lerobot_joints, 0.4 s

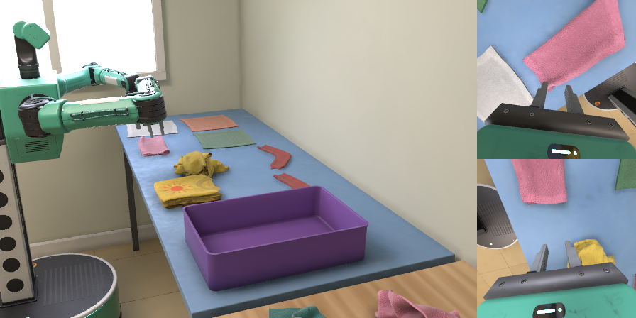R joints 96 27 -90 113 88 -90 -4, 514 -46 129, 14 0 -99, 99 -1 14, 35. L joints 89 56 -87 126 83 -89 20, 489 233 93, 13 0 -99, -75 -65 -10, 35. Torso joints 532. Base. Camera 187 -2062 740, 30 89 -34, 94 -33 -2
{"right_j1.pos": 96.5, "right_j2.pos": 27.0, "right_j3.pos": -90.3, "right_j4.pos": 112.8, "right_j5.pos": 87.9, "right_j6.pos": -89.7, "right_j7.pos": -3.8, "right_grip.pos": 32, "left_j1.pos": 89.2, "left_j2.pos": 56.2, "left_j3.pos": -87.4, "left_j4.pos": 125.9, "left_j5.pos": 83.2, "left_j6.pos": -89.3, "left_j7.pos": 20.1, "left_grip.pos": 32, "t1.pos": 532.1, "forward.pos": 0.0, "left.pos": 0.0, "turn_left.pos": 0.0}

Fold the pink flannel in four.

{"right_j1.pos": 96.5, "right_j2.pos": 30.2, "right_j3.pos": -89.0, "right_j4.pos": 108.1, "right_j5.pos": 91.4, "right_j6.pos": -91.0, "right_j7.pos": -11.7, "right_grip.pos": 32, "left_j1.pos": 88.3, "left_j2.pos": 51.1, "left_j3.pos": -86.9, "left_j4.pos": 121.7, "left_j5.pos": 84.7, "left_j6.pos": -91.0, "left_j7.pos": 35.7, "left_grip.pos": 47, "t1.pos": 532.1, "forward.pos": 0.2, "left.pos": 0.2, "turn_left.pos": 0.0}
